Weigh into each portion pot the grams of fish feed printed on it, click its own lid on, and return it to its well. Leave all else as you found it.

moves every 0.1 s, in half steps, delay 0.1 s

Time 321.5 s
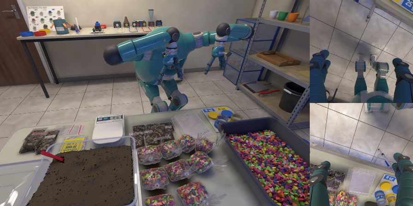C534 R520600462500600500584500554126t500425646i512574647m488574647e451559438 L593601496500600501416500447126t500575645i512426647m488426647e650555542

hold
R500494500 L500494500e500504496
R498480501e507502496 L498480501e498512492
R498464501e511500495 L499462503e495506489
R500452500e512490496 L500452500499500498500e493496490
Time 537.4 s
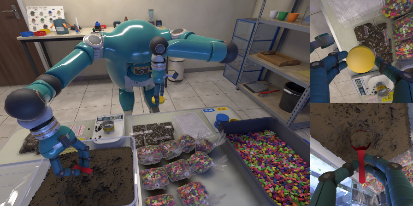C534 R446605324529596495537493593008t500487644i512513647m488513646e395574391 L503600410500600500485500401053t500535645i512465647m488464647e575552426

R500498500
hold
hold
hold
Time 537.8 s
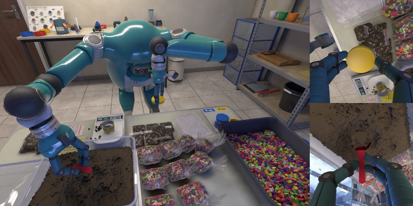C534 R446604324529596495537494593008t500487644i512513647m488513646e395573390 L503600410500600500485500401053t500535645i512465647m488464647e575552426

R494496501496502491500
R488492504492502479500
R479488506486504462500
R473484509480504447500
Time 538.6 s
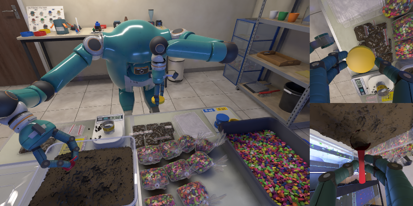C534 R439598327574563476538492592008t500487644i512513647m488513646e375588406 L503600410500600500485500401053t500535645i512465647m488465647e575552426

R469486509478506437500
R473488509480504443500
R479492506485504456500
R488494504490504471500
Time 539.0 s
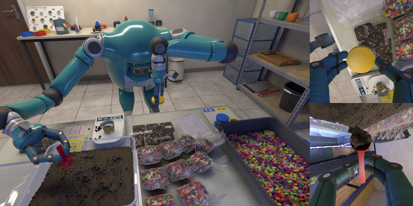C534 R433594329591522466537489592008t500487644i512513647m488513646e373605419 L503600410500600500485500401053t500536645i512466646m488465646e575552426

R496496502495502485500
R501500502498500496500
R504502500503498510500
R510504497507498523500
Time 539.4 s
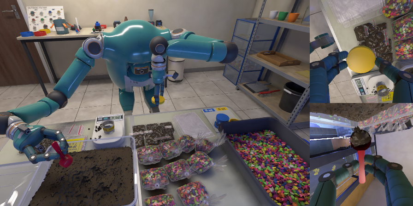C534 R432593329592513464538489592008t500487644i512513647m488513646e375610422 L503600410500600500485500401053t500536645i512466646m488465646e575552426

R519506493513496538500
R527512491519496551500
R530512489521496561500
R530514489521496565500
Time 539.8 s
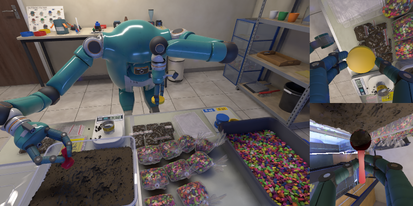C534 R436596328585544469538491592008t500487644i512513647m488513646e372600416 L503600410500600500485500401053t500536645i512466646m488465646e575552426

R530516489521496565500
R530518489524496566500
R530518489522496563500
R530514489520496557500
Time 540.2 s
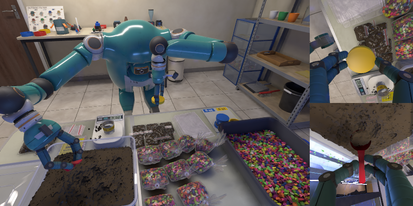C534 R442601325554582483538494592008t500487644i512513647m488513646e378583401 L503600410500600500485500401053t500536645i512466646m488465646e575552426

R523512493516496546500
R516506496509498531500
R508504498504500516500
hold
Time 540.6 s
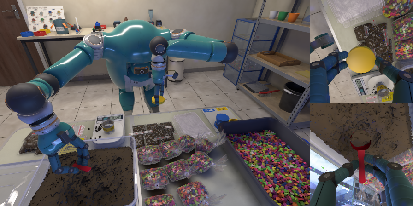C534 R446603324527596492538497593008t500487644i512513647m488513646e393573391 L503600410500600500485500401053t500536645i512466646m488465646e575552426

hold
hold
hold
hold
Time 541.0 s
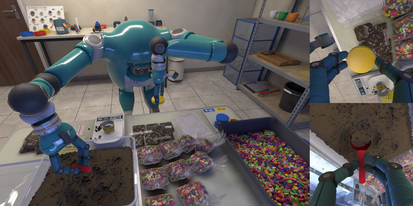C534 R446603324526596492538497592008t500487644i512513647m488513646e394572391 L503600410500600500485500401053t500536645i512466646m488465646e575552426

hold
hold
R504498516t500523487m500481491
R508498538501502497500
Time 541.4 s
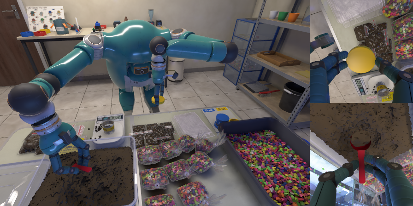C534 R446603324526596492538497592008t500487644i512513647m488513646e394572391 L503600410500600500485500401053t500536645i512466646m488465646e575552426

R514496564500504496500
R520494589502506495500
R522494603502508495500
R526494610501508493500
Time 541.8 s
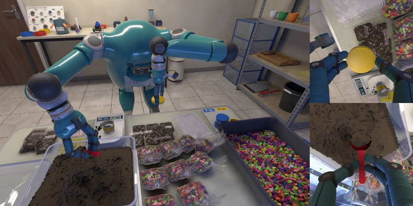C534 R449602340529595491541496591008t500488644i512513647m488513646e386577395 L503600410500600500485500401053t500536645i512466646m488465646e575552426

R525494613503508492500
R524494611503506492500
R520496602502506490500
R517498597497504486500
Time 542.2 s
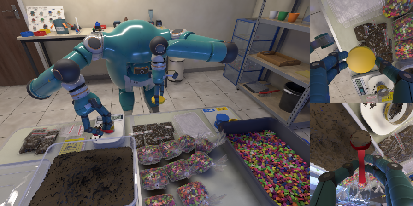C534 R454601363534594490546494589008t500488644i512513647m488513646e377582401 L503600410500600500485500401053t500536645i512466646m488465646e575552426

R512500586495502480500
R505502573492500475500
R499502556488498468500
R493498539484498463500
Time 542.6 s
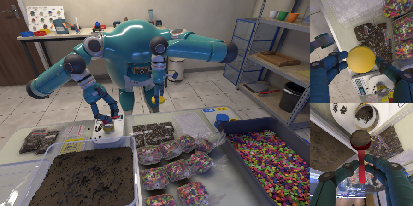C534 R457601381548586484546491588008t500488644i512513647m488513646e368588410 L503600410500600500485500401053t500536645i512466646m488465646e575552426

R486494525481498458500
R481494516480498452500
R477498512479498450500
R474502511479500450500e504594641
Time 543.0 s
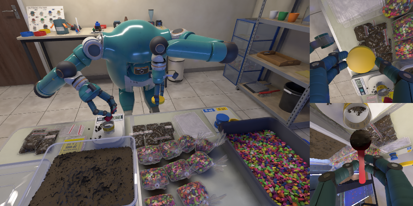C534 R454600386573563474542488590008t500488644i512513647m488513646e358600431 L503600410500600500485500401053t500536645i512466646m488465646e575552426

R473504509478500451500e523588640
R474504511478500451500e537576631
R476504510480500456500e546562609
R478506509482500460500
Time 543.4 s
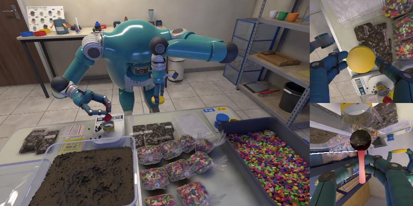C534 R449599387590527466538488592008t500488644i512513647m488513646e362618461 L503600410500600500485500401053t500536645i512466646m488465646e575552426

R482506509486500467500
R486504507488500472500
R489502505489500474500
R489504505491500478500
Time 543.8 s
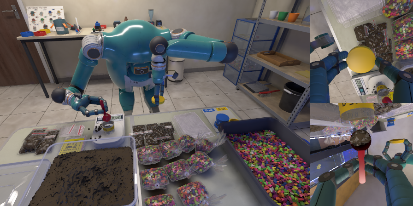C534 R445599389593501464536489593008t500488644i512513647m488513646e372627476 L503600410500600500485500401053t500536645i512466646m488465646e575552426

R492504506492500484500
R496502504495498489500
R498502501497498495500 Lm500510498
hold
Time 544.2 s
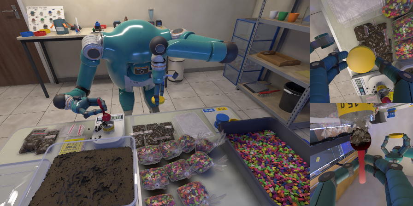C534 R444599390593489465534490593008t500488644i512513647m488513646e380631481 L503600410500600500485500401053t500536645i512466646m488465646e575552426

hold
hold
hold
hold
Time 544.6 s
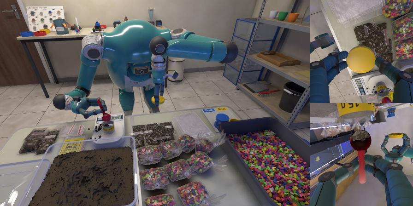C534 R444599390593489465534490594008t500488644i512513647m488513646e380631481 L503600410500600500485500401053t500536645i512466646m488465646e575552426

hold
hold
hold
hold
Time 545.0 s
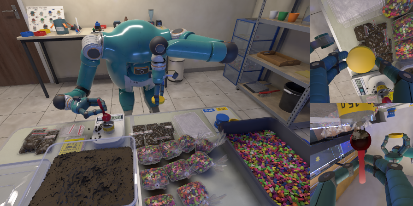C534 R444599390593489465534490594008t500488644i512513647m488513646e380631481 L503600410500600500485500401053t500536645i512466646m488465646e575552426

hold
hold
hold
hold
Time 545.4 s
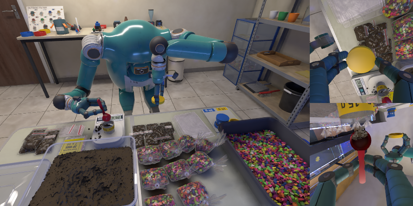C534 R444599390593489465534490594008t500488644i512513647m488513646e380631481 L503600410500600500485500401053t500536645i512466646m488465646e575552426

hold
hold
hold
hold
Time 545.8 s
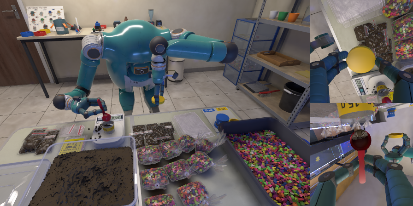C534 R444599390593489465534490594008t500488644i512513647m488513646e380631481 L503600410500600500485500401053t500536645i512466646m488465646e575552426

hold
hold
R495502503495500489500
R489504505492500479500
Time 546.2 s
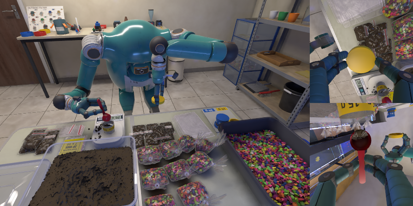C534 R444599390593488465534490594008t500488644i512513647m488513646e380631481 L503600410500600500485500401053t500536645i512466646m488465646e575552426

R491504504495500485500
R496502502497500495500
hold
hold
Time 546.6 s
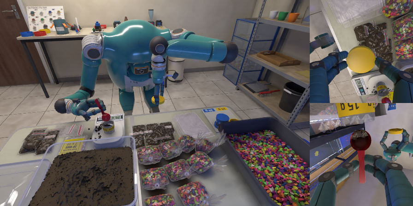C534 R442599390591478466533491594008t500488644i512513647m488513646e385633483 L503600410500600500485500401053t500536645i512466646m488465646e575552426

R496502502496500491500
R493506504494500483500
hold
R498500501498500496500
